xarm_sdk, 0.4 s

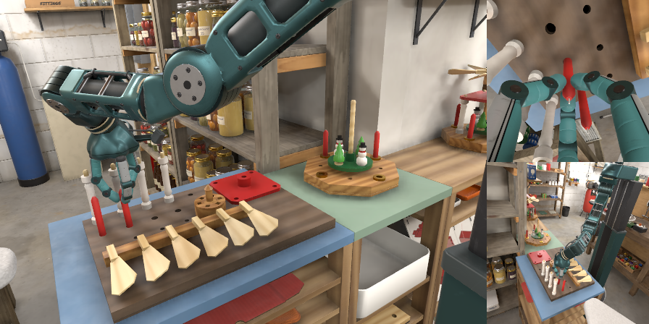R 493 343 899, 0 0 -100, -70 71 0, 8, tips 0 -11 152, 11 6 152, -12 7 153. Base. Camera -216 317 1213, 88 -30 -36, -35 -94 -6
arm.set_servo_cartesian([492.9, 343.1, 898.7, 179.8, -0.2, -135.3])
arm.set_gripper_position(47)
arm.move_thumb(0.0, -11.1, 152.0)
arm.move_index(10.9, 6.3, 152.2)
arm.move_middle(-11.6, 6.7, 152.5)
base.move(0.0, 0.0, 0.0)

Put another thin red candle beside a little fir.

arm.set_servo_cartesian([494.3, 335.0, 926.5, 179.8, -0.2, -135.3])
arm.set_gripper_position(44)
arm.move_thumb(0.0, 7.3, 141.5)
arm.move_index(-12.6, -7.4, 135.7)
arm.move_middle(13.0, -7.1, 135.9)
